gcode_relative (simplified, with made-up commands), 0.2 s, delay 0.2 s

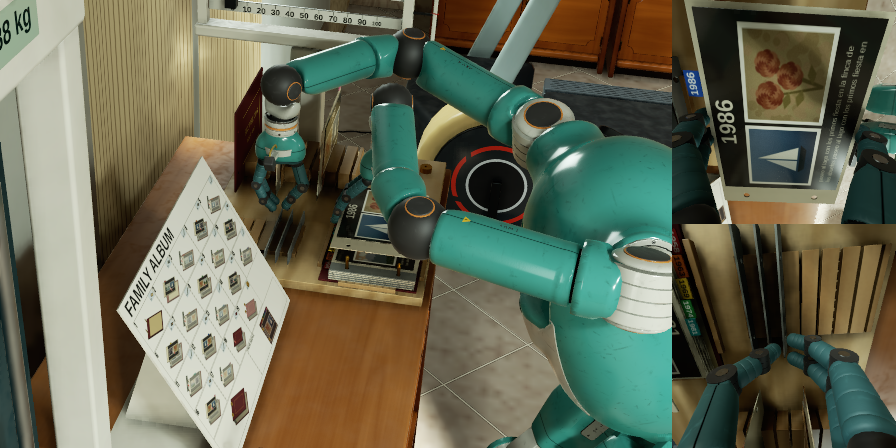R 530 -334 70, -1 1 -100, 95 -30 -1, 6, tips 0 -12 145, 12 11 147, -12 11 147. L 357 -235 85, 0 -4 -100, -96 29 -1, 126, tips 0 83 140, 12 -81 142, -12 -82 142. Base. Camera 691 1389 1104, -13 -84 -53, -99 12 5

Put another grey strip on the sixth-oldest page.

T2 G91 G1 X0.0 Y0.0 Z-0.7
